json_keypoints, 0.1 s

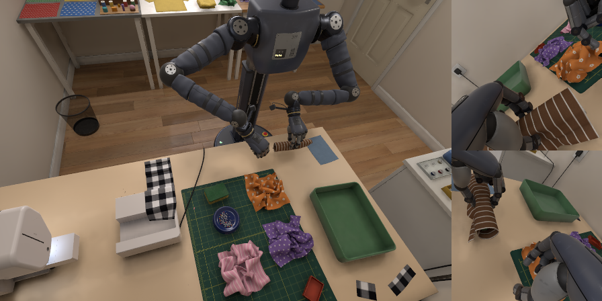R 446 -198 853, -3 12 -99, 73 68 6, 18, tips 15 23 124, 15 70 125, 7 43 74, -10 40 66, -22 40 60. L 433 -12 837, 35 -1 -94, -93 12 -35, 24, tips 15 -22 125, 25 -60 126, 6 -60 126, -10 -41 59, -22 -41 53. Base. Camera 954 -574 1677, -54 23 -81, 28 96 8
{"right": {"points": [450.0, -212.5, 972.0, 432.0, -210.9, 851.8, 460.0, -184.6, 854.2], "thumb": [15.0, 23.4, 124.3], "index": [15.2, 70.4, 125.3], "middle": [6.6, 43.5, 73.9], "ring": [-9.8, 40.4, 65.9], "little": [-21.6, 39.6, 59.7]}, "left": {"points": [390.6, -11.4, 949.4, 412.7, -9.7, 829.5, 453.1, -14.9, 844.7], "thumb": [14.9, -21.9, 124.9], "index": [24.7, -60.3, 126.2], "middle": [6.2, -60.4, 126.3], "ring": [-9.7, -41.5, 59.3], "little": [-21.8, -40.8, 53.4]}, "base": [0.0, 0.0, 0.000]}

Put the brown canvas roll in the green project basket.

{"right": {"points": [450.0, -212.8, 972.0, 432.2, -210.9, 851.8, 460.0, -184.8, 854.2], "thumb": [15.0, 22.9, 124.1], "index": [15.1, 70.7, 125.4], "middle": [6.6, 43.6, 74.1], "ring": [-9.8, 40.4, 66.0], "little": [-21.4, 39.6, 59.8]}, "left": {"points": [389.1, -11.2, 948.4, 421.0, -10.1, 831.9, 447.2, -13.3, 842.5], "thumb": [15.9, -34.3, 122.5], "index": [23.6, -54.6, 124.6], "middle": [5.8, -55.4, 124.2], "ring": [-9.8, -41.6, 59.4], "little": [-21.6, -40.8, 53.3]}}
